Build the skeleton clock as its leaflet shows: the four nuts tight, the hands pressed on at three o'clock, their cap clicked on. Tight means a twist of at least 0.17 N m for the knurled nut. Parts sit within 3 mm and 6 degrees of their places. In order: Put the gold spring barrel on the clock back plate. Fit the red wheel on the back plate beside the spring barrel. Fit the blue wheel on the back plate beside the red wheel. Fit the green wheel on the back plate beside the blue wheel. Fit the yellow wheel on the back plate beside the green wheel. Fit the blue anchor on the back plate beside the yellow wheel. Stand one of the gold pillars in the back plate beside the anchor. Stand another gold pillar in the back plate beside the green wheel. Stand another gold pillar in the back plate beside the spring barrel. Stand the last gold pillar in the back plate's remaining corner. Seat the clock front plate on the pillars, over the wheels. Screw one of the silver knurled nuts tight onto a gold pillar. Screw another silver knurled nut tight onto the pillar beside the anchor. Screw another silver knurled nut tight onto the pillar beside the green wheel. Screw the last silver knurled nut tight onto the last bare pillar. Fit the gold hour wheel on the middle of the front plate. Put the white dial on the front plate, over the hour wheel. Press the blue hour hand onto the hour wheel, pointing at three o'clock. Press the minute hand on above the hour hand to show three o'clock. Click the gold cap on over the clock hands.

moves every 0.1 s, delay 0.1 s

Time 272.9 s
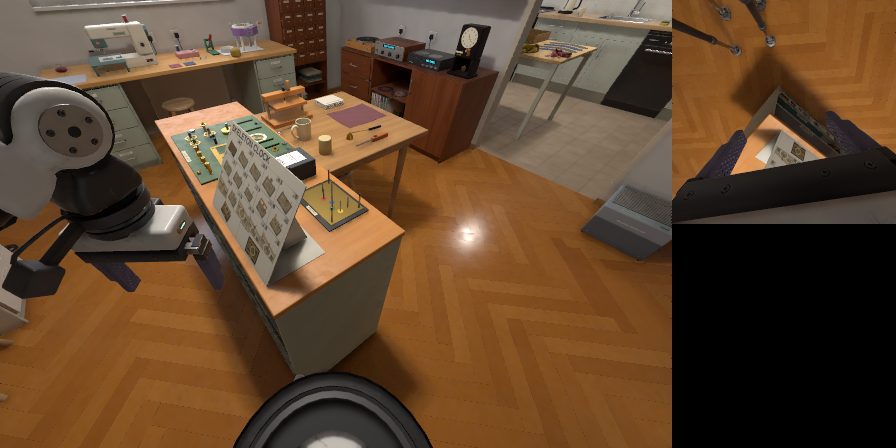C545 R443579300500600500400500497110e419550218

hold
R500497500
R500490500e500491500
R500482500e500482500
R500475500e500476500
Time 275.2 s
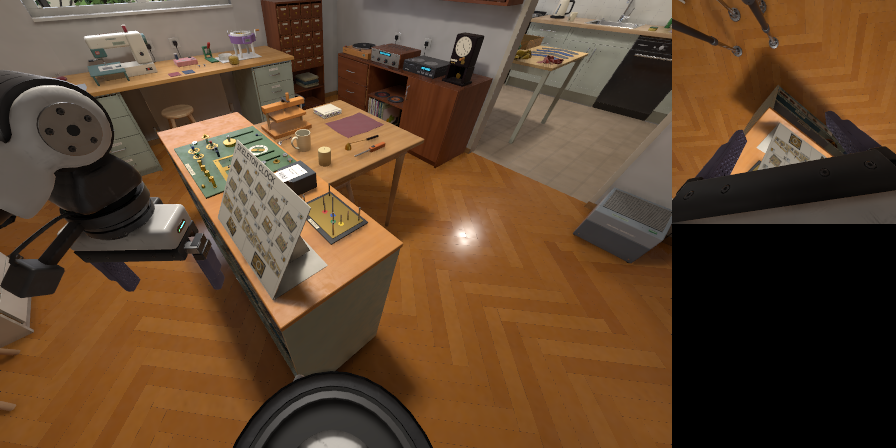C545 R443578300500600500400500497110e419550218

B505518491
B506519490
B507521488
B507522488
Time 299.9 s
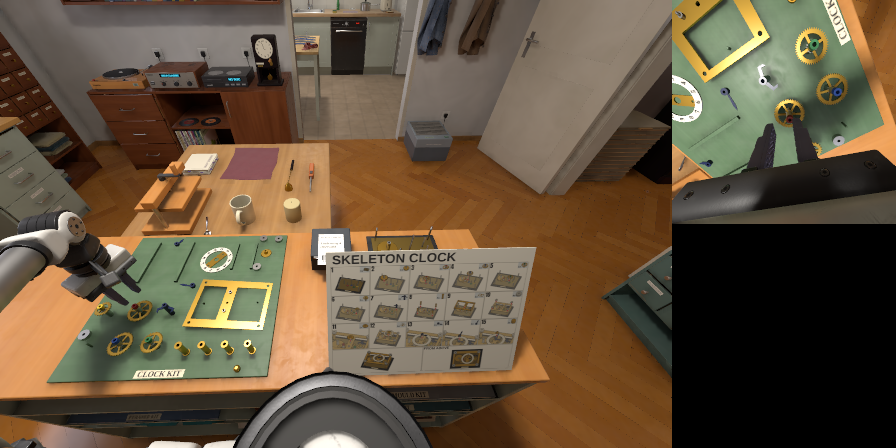C545 R373641329500600500469500405025e410566248

R495504499
hold
hold
hold
hold
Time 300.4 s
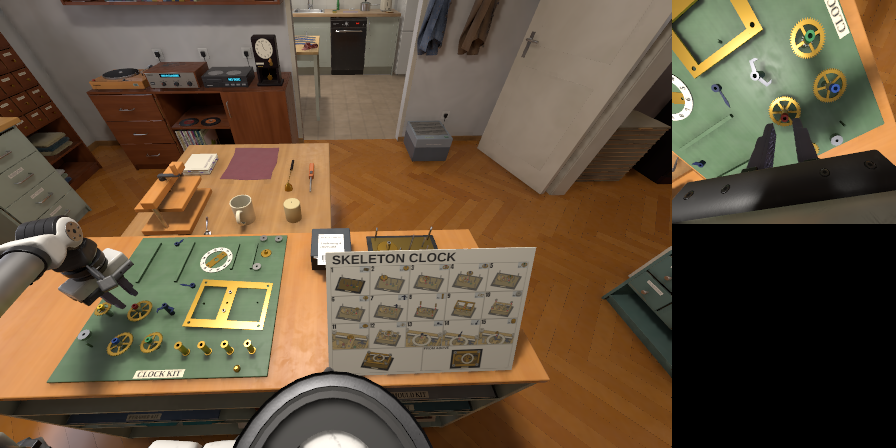C545 R371643328500600500469500405025e410567248

hold
R501508500
R501517499500500501500
R501522499
R500520499
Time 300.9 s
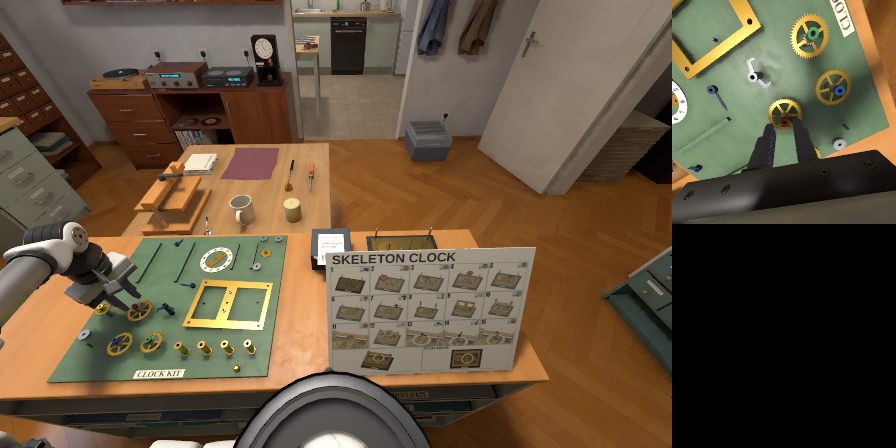C545 R372647328499600500469500405025e410569248

R499516500
R500511500
R500506500
hold
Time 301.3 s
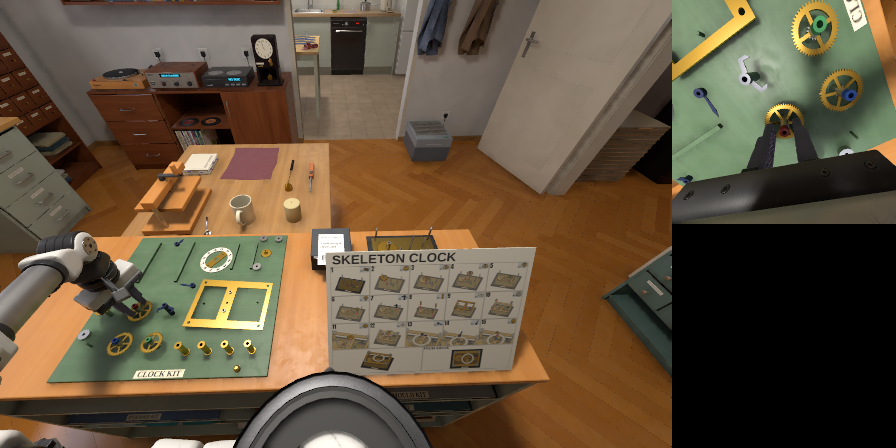C545 R372653328499600500469500405025e410572249

hold
hold
R500500500500500500476
hold
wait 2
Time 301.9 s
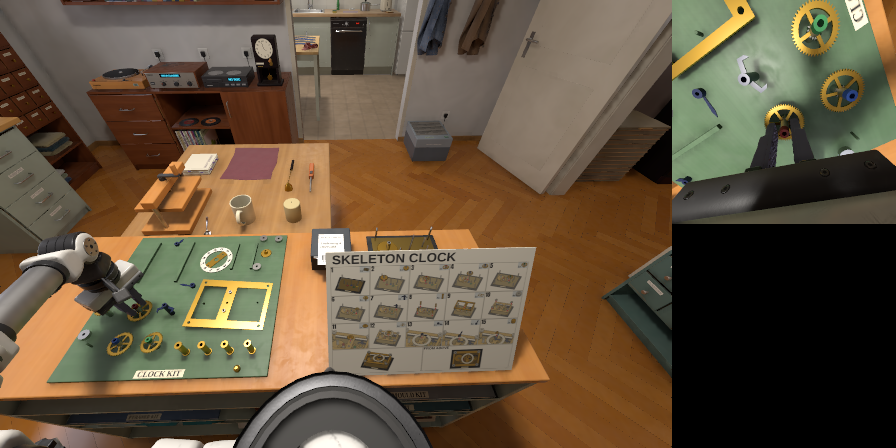C545 R371653328499600500469500405011e410573249

hold
hold
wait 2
R500487500
R501472500
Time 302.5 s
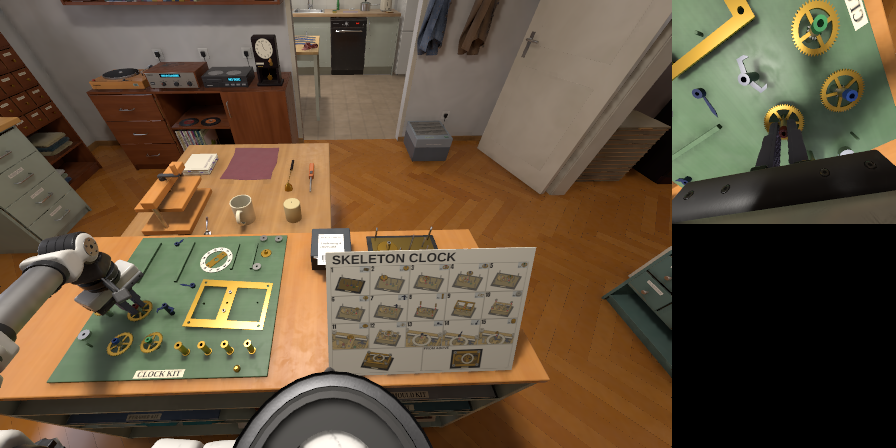C545 R372652328499600500469500405011e410572248

R502456500
R506451502
R521458507
R538471512
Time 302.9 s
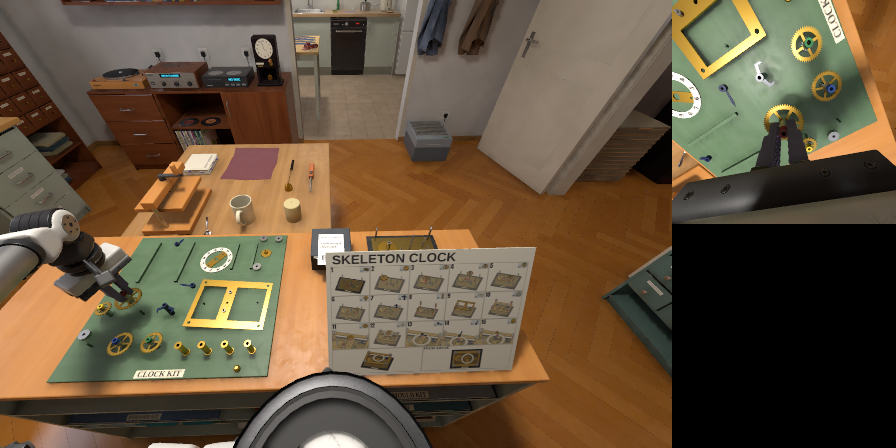C545 R373636328499600500469500405011e410564247

R549485515500499500500
R553494516
R554499517
R554500518
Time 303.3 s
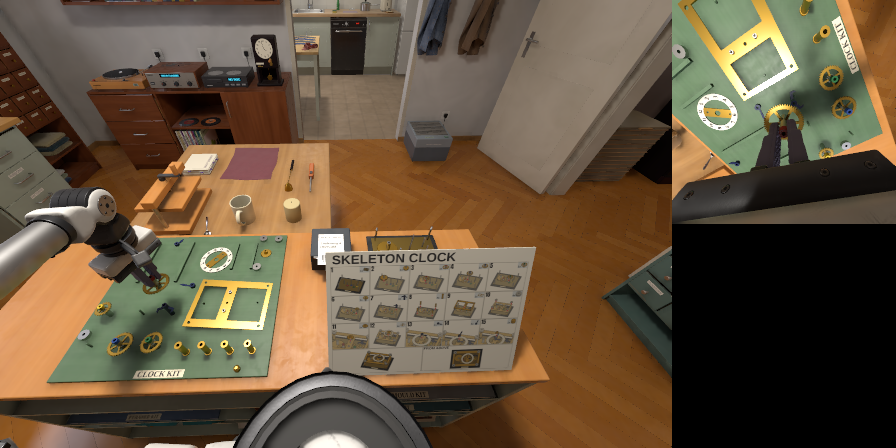C545 R394630335498600500470500405011e412557247

R555500517500499499500
R555500517
R554499517
R554499517
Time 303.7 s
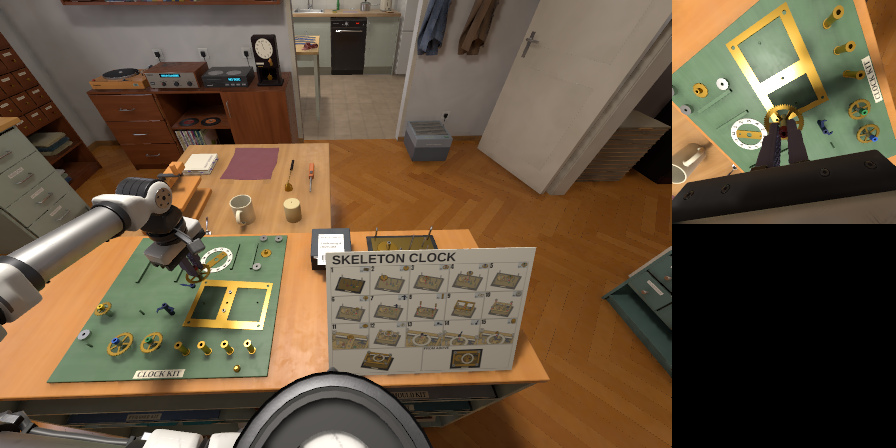C545 R416630342499600501471500404011e412555252

R555500517500499500500
R555500517
R555500516
R555499516
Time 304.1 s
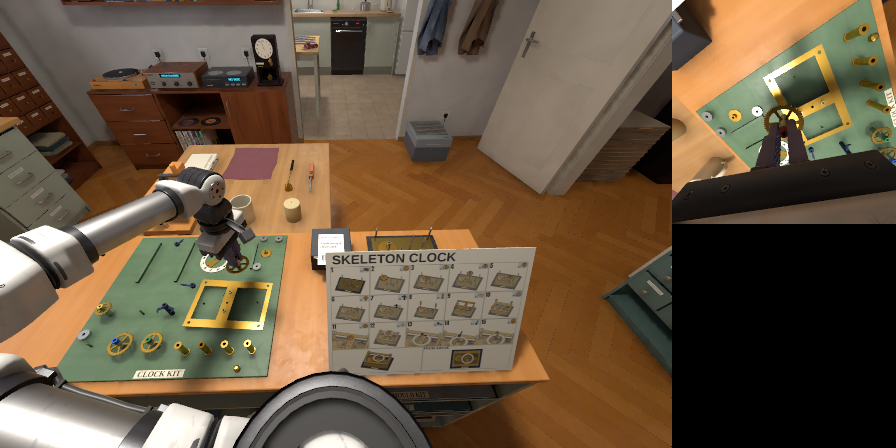C545 R442630350499600501472500404011e415552266

R555499516
R555500515500499500500
R555500515
R555500514
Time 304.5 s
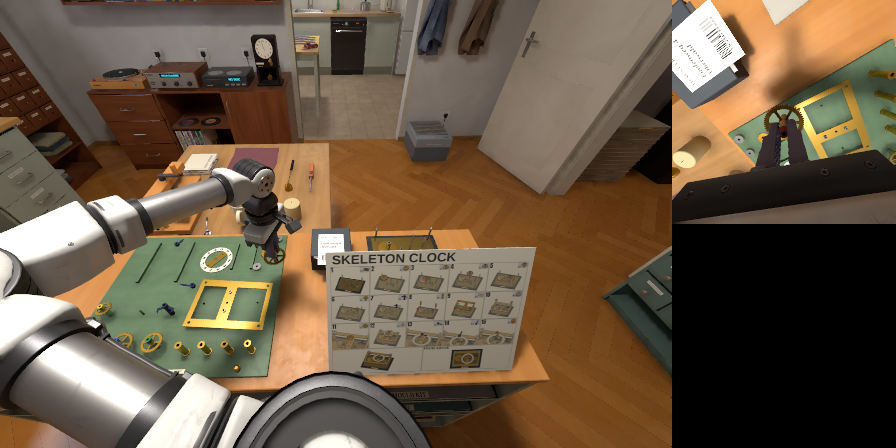C545 R462630356499600501473500404011e418551277

R555500514
R555500514
R555500514500499499500
R555500513
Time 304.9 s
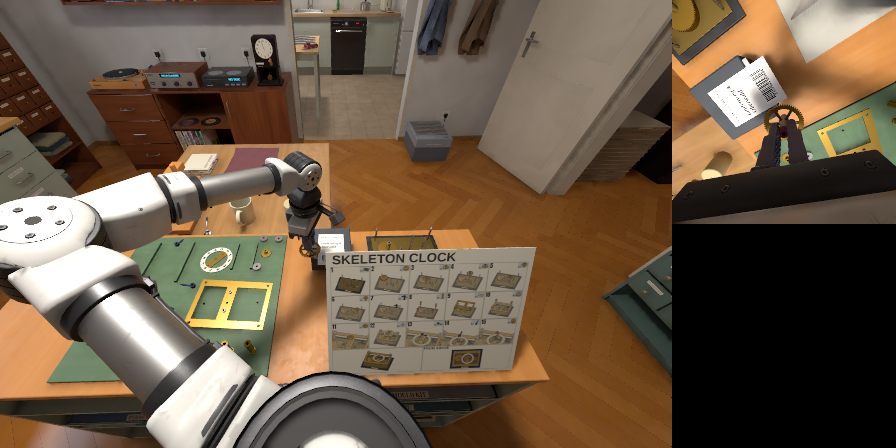C545 R488630363499600501473500404011e429551298

R555500513
R556499512
R556500512500499500500
R556500512
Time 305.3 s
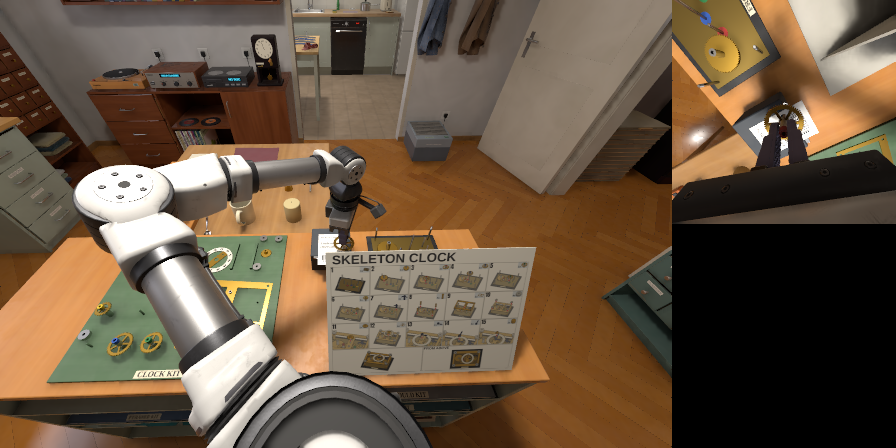C545 R508630367500600501474500403011e438552309

R555500512
R555500512
R555500512
R554501511501499500500
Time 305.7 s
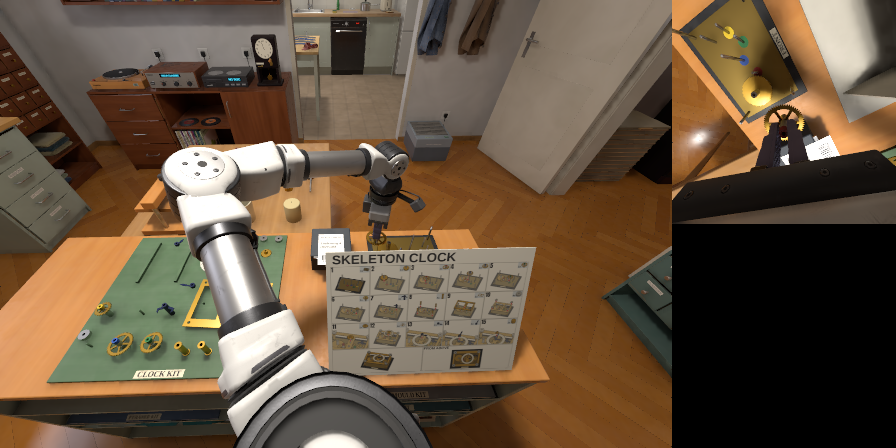C545 R531630372499600500475500403011e455553323

R547508510
R536516508
R519521505
R507520502
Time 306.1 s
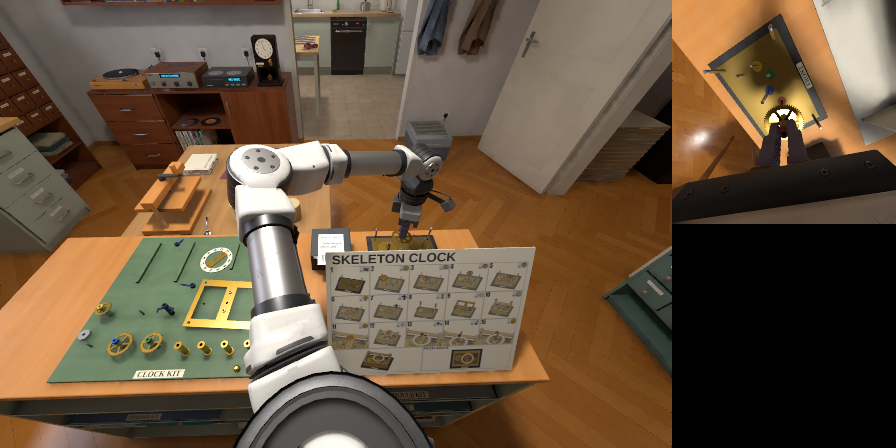C545 R549635376499600501476501403011e471557332

R500514500
R499507500
R499502500
hold
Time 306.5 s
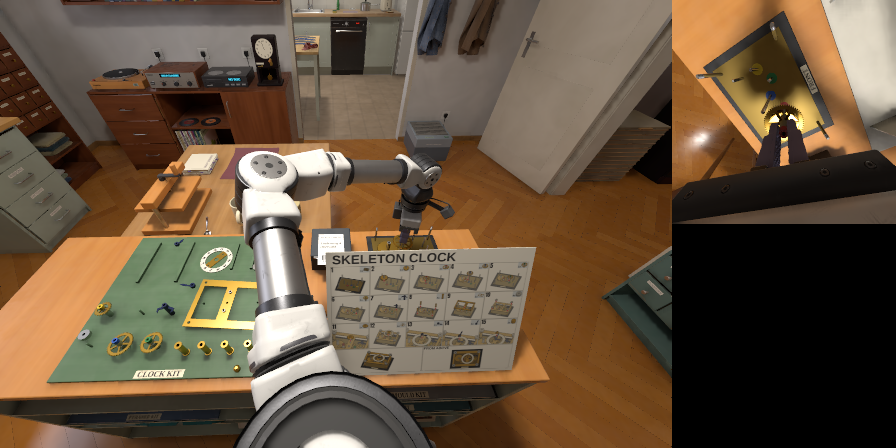C545 R549640377500600501476501403011e473561333

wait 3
R500501500
R501503500
R501505499
R500505499
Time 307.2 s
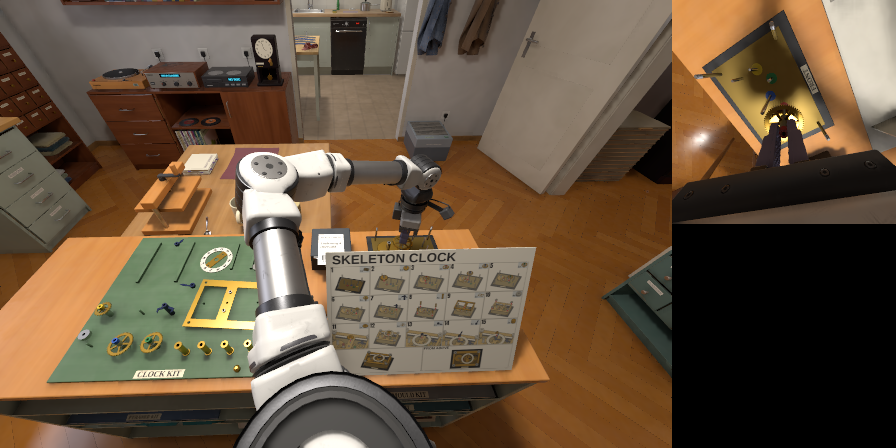C545 R549641376500600501476501403011e473561333

R499506500
R500506500
R500506500
R500506500
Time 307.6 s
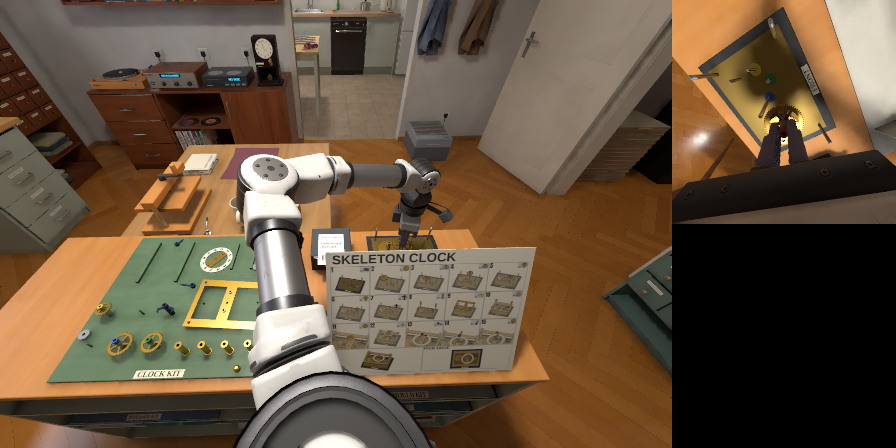C545 R549643376500600501475501403011e473562333

R500506500
R500506500
R500506500
R500505500
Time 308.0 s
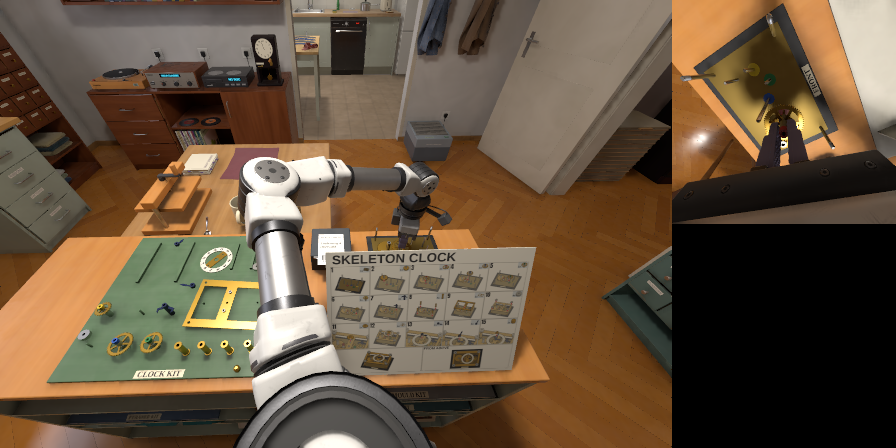C545 R549646376500600501475501403011e473563333

R500505500
R500506500
R500506500
R500506500
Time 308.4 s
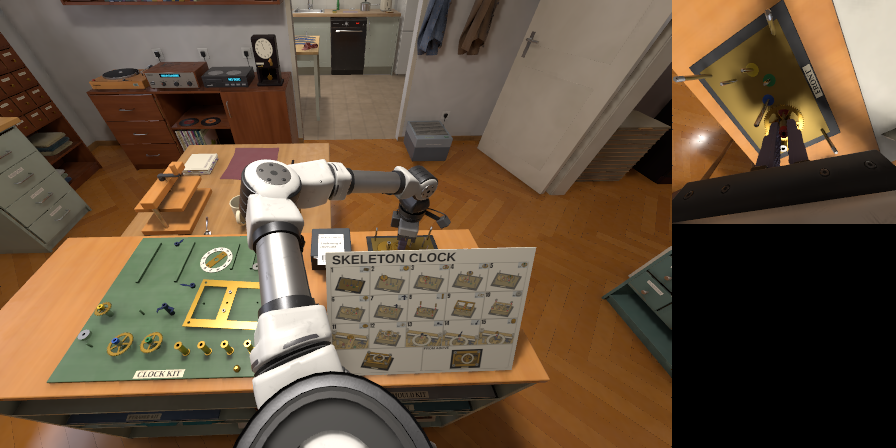C545 R549648376499600501475501403011e473565334

R500506500
R500506500
R500506500
R500505500
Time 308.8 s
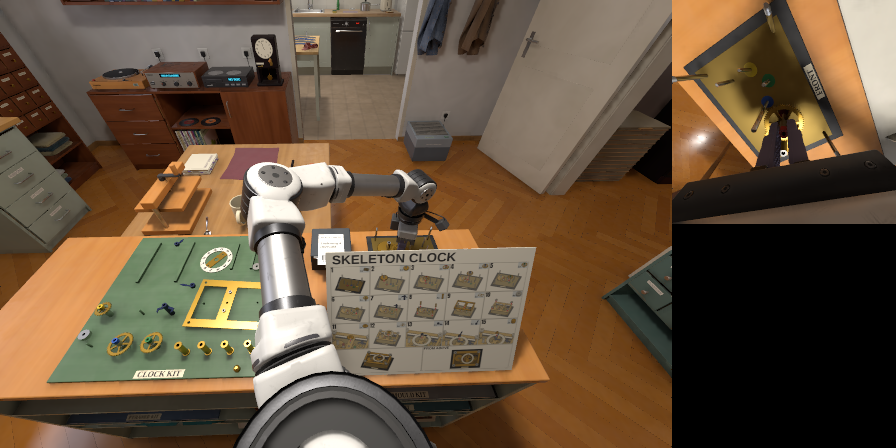C545 R549651376499600501476501403011e474566334

R501505500
R501505500
R500505500
hold
